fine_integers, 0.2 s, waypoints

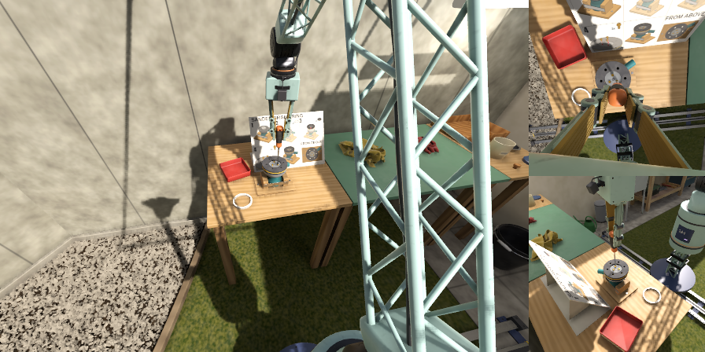R 827 -17 309, 0 0 -100, -25 -97 0, 31. Base. Camera 62 194 778, 73 -14 -67, -19 -98 0
82696,-1718,30877,-31136,3988,-56,3116,0,0,0

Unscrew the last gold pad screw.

82862,-1590,30681,-30757,-6538,103,2225,1,-44,0
